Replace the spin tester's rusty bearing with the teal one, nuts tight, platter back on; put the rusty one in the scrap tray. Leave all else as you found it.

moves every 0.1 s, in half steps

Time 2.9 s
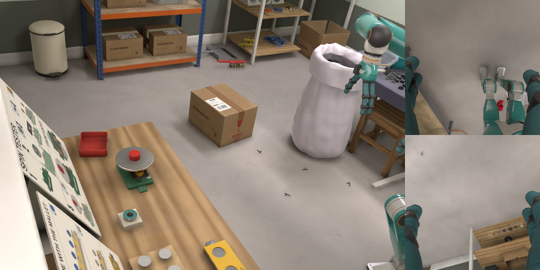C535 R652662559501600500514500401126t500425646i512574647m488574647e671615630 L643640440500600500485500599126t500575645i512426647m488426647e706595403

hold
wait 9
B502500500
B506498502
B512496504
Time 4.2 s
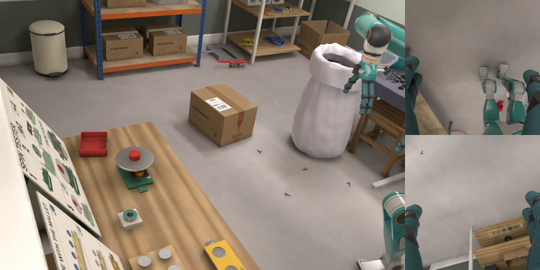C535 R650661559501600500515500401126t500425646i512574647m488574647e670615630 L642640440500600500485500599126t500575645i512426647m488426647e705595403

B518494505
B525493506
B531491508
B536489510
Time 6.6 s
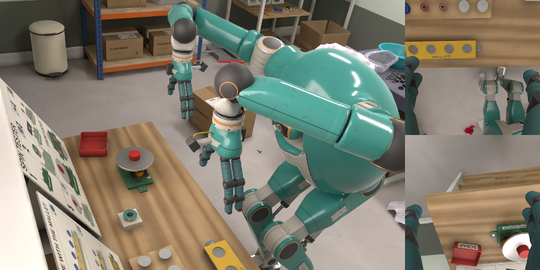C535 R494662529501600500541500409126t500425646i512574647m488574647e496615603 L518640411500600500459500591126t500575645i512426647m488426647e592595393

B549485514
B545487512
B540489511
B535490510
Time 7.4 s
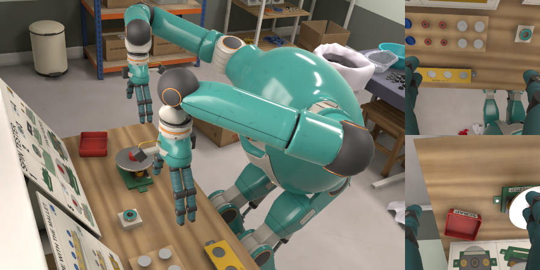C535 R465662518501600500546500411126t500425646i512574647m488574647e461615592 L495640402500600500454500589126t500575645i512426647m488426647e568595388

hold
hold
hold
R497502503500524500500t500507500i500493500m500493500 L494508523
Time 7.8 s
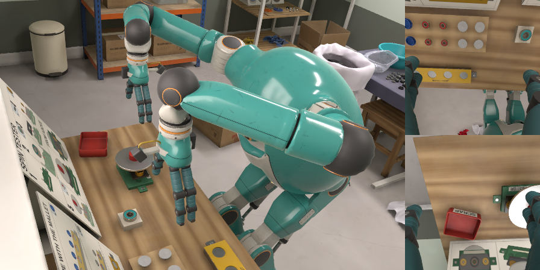C535 R465661518501600500544500410126t500425646i512574647m488574647e460615591 L496640402500600500454500589126t500575645i512426647m488426647e568595388

R492506507500550500500t500512500i500488500m500488500 L486520546
R488508510500574500500i500489500m500489500 L479528571
R487508512500594500500t500509499i500490499m500490499 L473534587
R487510512500602500500t500507500i500489500m500489500 L471538596e450494523
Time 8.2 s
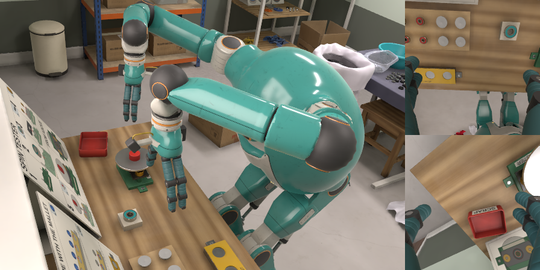C535 R463663520501600500486500401104t500438646i512559647m488559647e461615593 L490647418500600500454500589126t500575645i512426647m488426647e561595390

R487510512500604500500t500506500i500489500m500489500 L472540598e446492528
R485508513498608501500t500506500i500488500m500488500 L472538598e441494534
R485508513498606501500t500507499i500489498m500489498 L471538594
R487510512500606500500t500507500i500489494m500489494e508494512 L471540596
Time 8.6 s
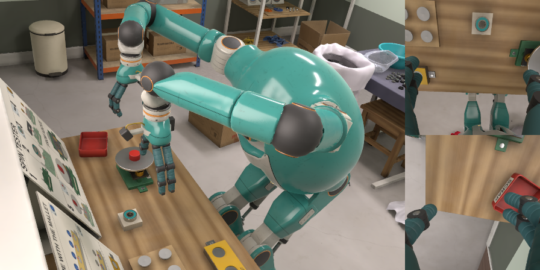C535 R459665523501600500420500440082t500446645i512545646m488545646e463615597 L484655439500600500454500589126t500575645i512426647m488426647e548594397

R487510512500606500500t500508500i500488488m500488488e508492512 L472538598
R487508512501604502500t500508499i500487486m500487486e508492512 L471538596
R485510513500606500500t500509495i500489489m500489489 L471538596500496500500
R485510513498606501500t500509492i500489494m500489494 L472536589500480500500
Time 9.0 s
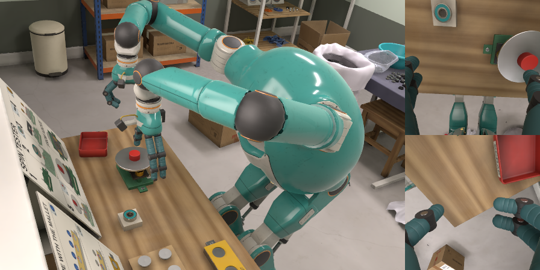C535 R456667525501600500401501514057t500456643i512530632m488530632e464613599 L478663460501600500451501587126t500575645i512426647m488426647e534595408

R487510512498602501500t500510489i500492498m500492498 L471530581501460502500
R490508509500582500500t500512488 L475524565501430502500e462494557
R492504507500558500500t500510491 L478518552501406502500e473488551
R497502503500530500500t500508495 L481514543501394502500e480484547
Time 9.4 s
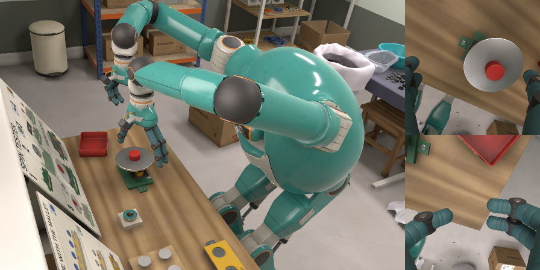C535 R454669527500600500423500563037t500470630i512524631m488524631e465614601 L473668474500600500412500548126t500575645i512426647m488426647e525594421

R498500501500510500500t500506499i500499500m500499500 L483514540501392502500e484484546
R500500500t500499502 L485512535500392500500e486484546
Rt500504500 L486510531500396500500
L488506522501418502500
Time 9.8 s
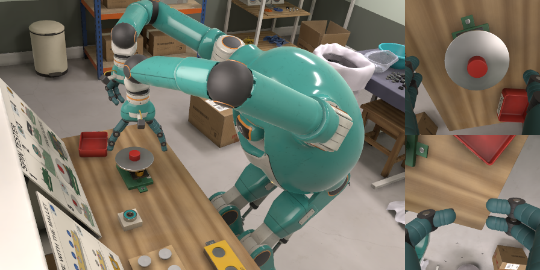C535 R454669527500600500424500564033t500473630i512523631m488523631e465613601 L469671481500600500404500473126t500575645i512426647m488426647e521591431

L492506515501440502500
L496502509500468500500
hold
L500500500500498500500
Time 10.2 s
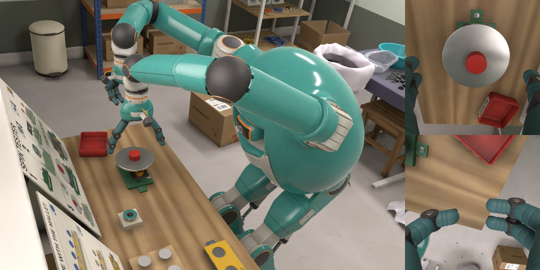C535 R454669527500600500423500564030t500476629i512523631m488523631e465613601 L469671483500600500411500454126t500575645i512426647m488426647e520590434

L499500498
L499502498t500496500i500504500m500504500
L497516497t500495502i500504502m500504502
L496534495t500480505i500516504m500516504
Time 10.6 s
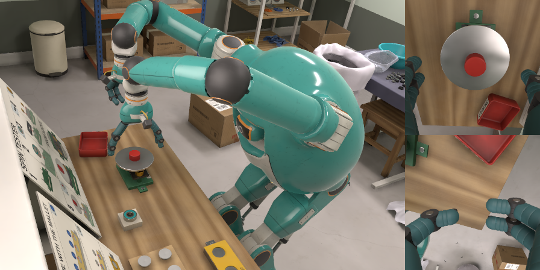C535 R454669527500600500423500564030t500476629i512523631m488523631e465613601 L468674482500600500411500454125t500571646i512429647m488429647e520591434

L497544497t500496501i500503501m500503501
L498548499t500481503i500515503m500515503
L498544499t500508496i500495497m500495497
L499536498t500499500i500501500m500501500
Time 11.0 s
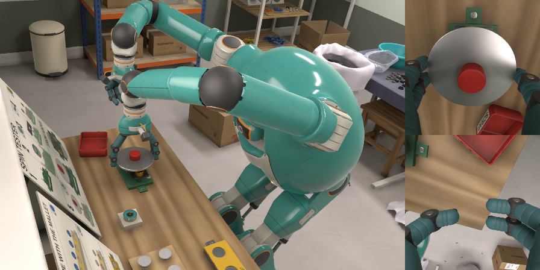C535 R454669527500600500423500564030t500476629i512523631m488523631e465613601 L468683482500600500411500454109t500563648i512437649m488438649e518596434

L502522499t500510497i500492497m500492497
Lt500506498
hold
Lt500502499i500498499
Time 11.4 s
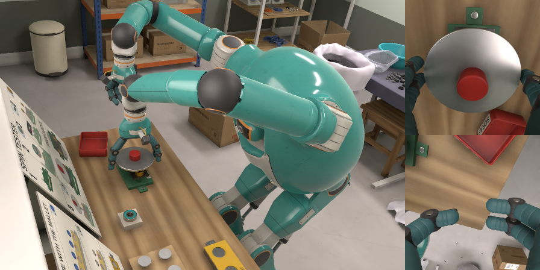C535 R454669527500600500423500564030t500476629i512523631m488523631e465613601 L468685482500600500411500454122t500570646i512431647m488431647e517597434

Lt500494500i500503500m500503500
Lt500493500i500504500m500504500
Li500504500m500504500
Li500504500m500504500
Li500504500m500504500
Lt500499500i500504500m500504500
Lt500498500i500504500m500504500
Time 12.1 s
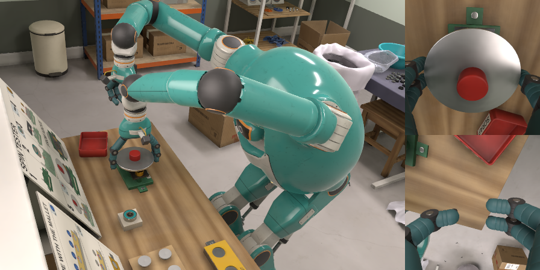C535 R454669527500600500423500564030t500476629i512523631m488523631e465613601 L468685482500600500411500454107t500563646i512439647m488439647e517597434

Lt500497500i500504500m500504500
Lt500497500i500504500m500504500
Lt500502500i500504500m500504500
Lt500501500i500499500m500499500
Lt500492502i500504501m500504501
